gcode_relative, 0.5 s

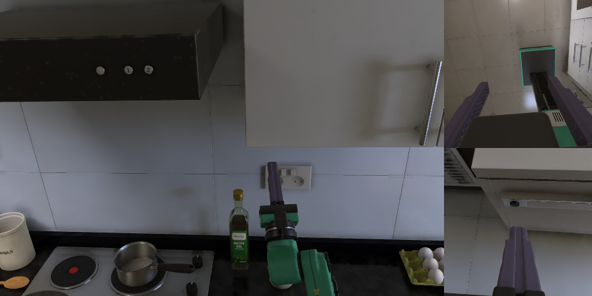R 288 -646 489, 10 -80 59, -99 -12 0, 0. L 386 198 513, 0 0 -100, 0 -100 0, 80. Camera 315 162 941, 10 -89 -44, -99 -9 -4

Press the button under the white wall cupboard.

T1 G91 G1 X10.4 Y-23.4 Z38.5
T2 G91 G1 X0.3 Y-0.4 Z0.0
